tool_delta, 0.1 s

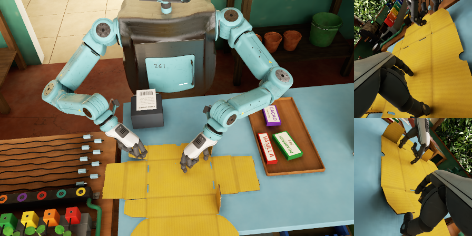R -186 910 681, 8 99 -6, 82 -10 -57, 30, tips 14 15 108, 16 77 108, 6 44 74. L 24 920 643, 0 100 -2, 82 1 58, 51, tips 13 1 124, 14 -87 125, 6 -43 69. Base. Camera 1796, -3 73 68, 100 4 0

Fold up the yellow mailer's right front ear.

R509516490499501500493t506506496i499500499m500500501 L501504524499501501484t502490501i502503501m500500498 B500500500
